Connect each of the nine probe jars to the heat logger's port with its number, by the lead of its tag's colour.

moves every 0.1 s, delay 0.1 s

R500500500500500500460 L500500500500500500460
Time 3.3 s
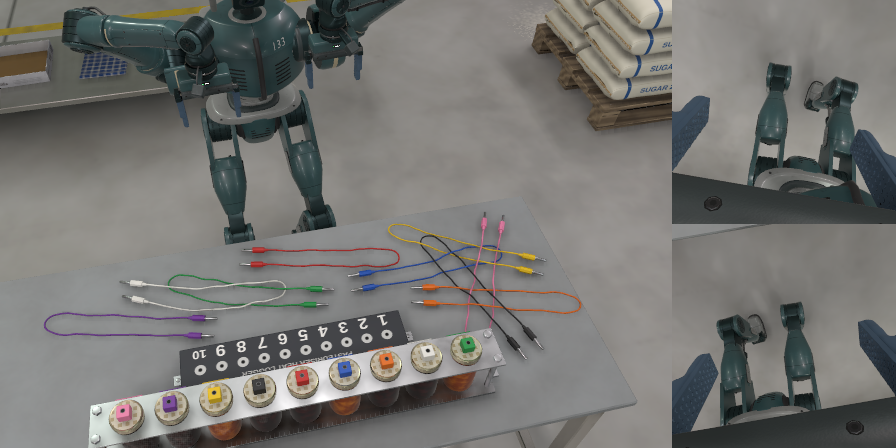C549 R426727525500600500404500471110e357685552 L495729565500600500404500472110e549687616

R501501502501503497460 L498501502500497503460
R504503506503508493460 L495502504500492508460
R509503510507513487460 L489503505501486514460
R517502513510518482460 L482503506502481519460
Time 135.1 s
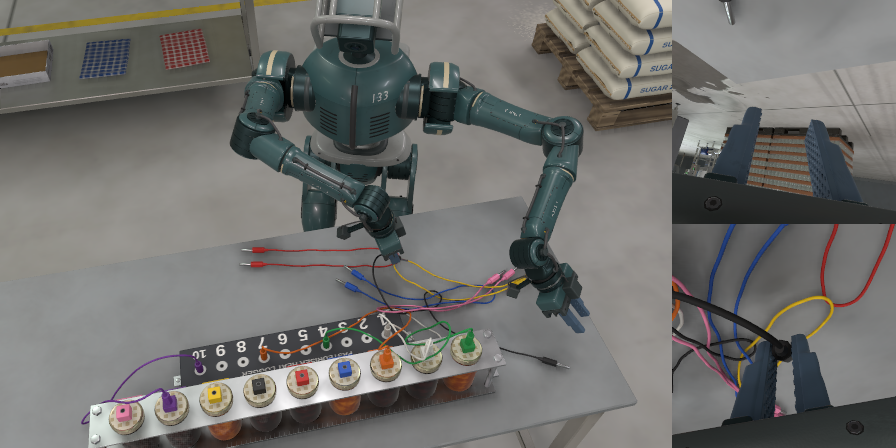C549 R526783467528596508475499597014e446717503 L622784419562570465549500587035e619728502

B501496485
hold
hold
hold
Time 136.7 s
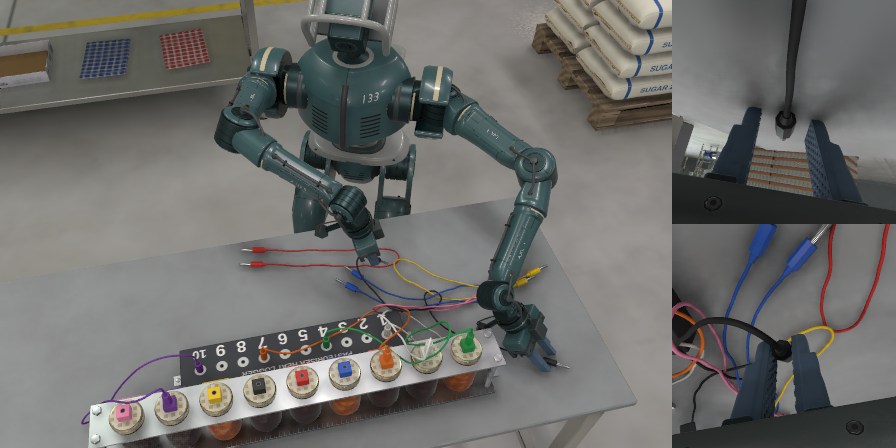C549 R520783466528596507478499598014e443717505 L615806411563570467547500588036e609738493

L500501500500500500464
hold
hold
hold
hold
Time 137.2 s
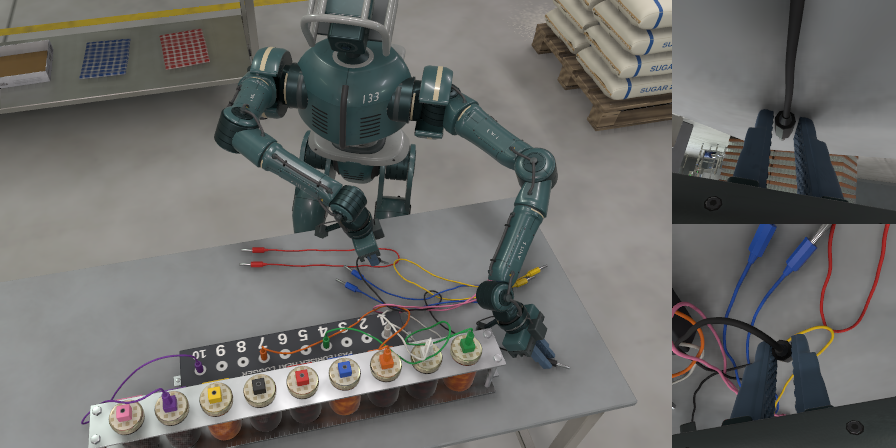C549 R520783466528596507478499598014e443717505 L615806412563570467547500588014e609738493

hold
hold
hold
R495499500499497502500 L500494500
R489497501498492504500 L500485500e503491503
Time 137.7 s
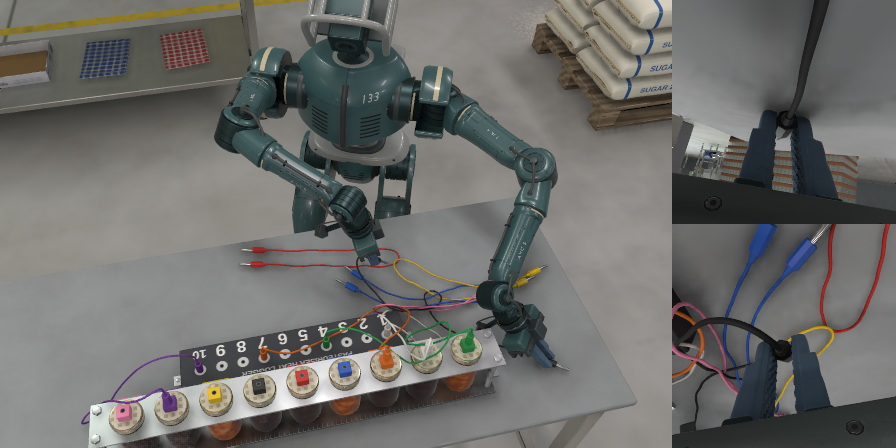C549 R520783466528596507478499598014e443717505 L615806412563570467547500588013e609738493

R480493502497487507500 L501472500e505486505
R472491503496483510500 L500463501500500501500e506483506
R468490502496480511500 L497459504501498502500
R467490502495479511500 L492459510502496504500
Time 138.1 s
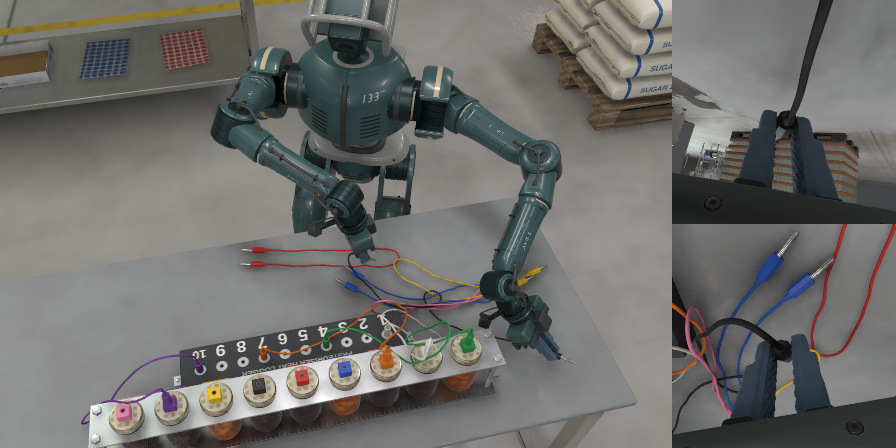C549 R511781467517598507461501592014e441714506 L615795412562571466547500588013e611732495

R467489502493479511500 L482465521504492508500
R467489501492478511500e486483510 L472472531506487512500
R467489500492478510500e483482512 L463477538506484517500
R468489500491479509500 L455481542506482520500
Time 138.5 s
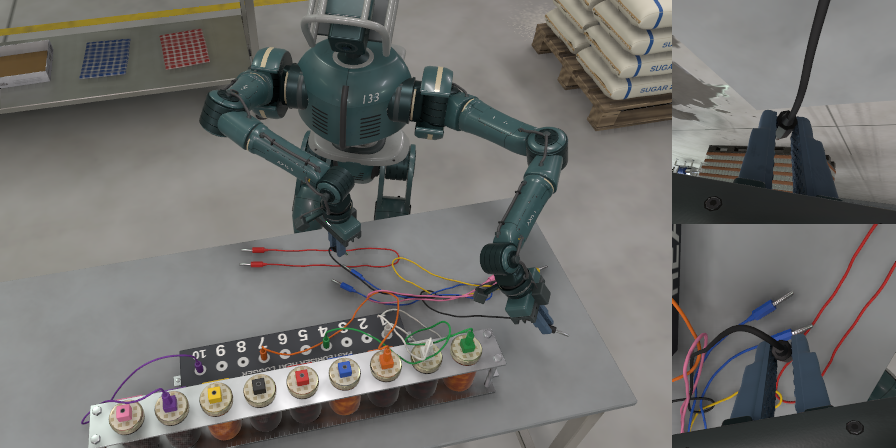C549 R497776468499600499433500574014e435708510 L607779420556579477536500593013e613726498

R469488500490479508500 L451483541506481521500
R469488499490479507500 L448484538504481521500e501494503
R469489499489479506500 L445486535502480522500e501494503
R470488500488479505500 L442486531501480523500e502497503
